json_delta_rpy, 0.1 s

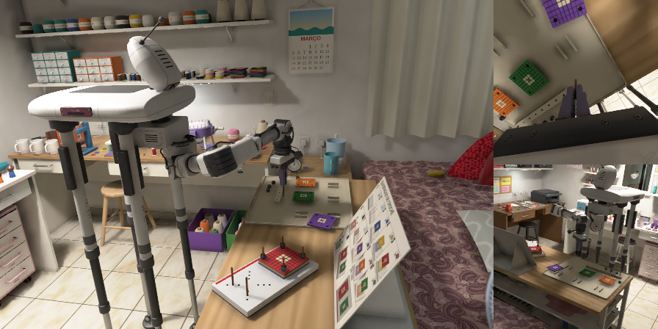R 626 115 143, 1 0 -100, -33 -95 0, 5. Base. Camera 923 -1232 723, -30 89 -34, 95 30 -5

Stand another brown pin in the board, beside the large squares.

{"arm": {"position": {"x": 4.4, "y": -24.2, "z": 2.3}, "rotation": {"roll": 0.0, "pitch": 0.2, "yaw": -1.2}, "grip": 0.00}}
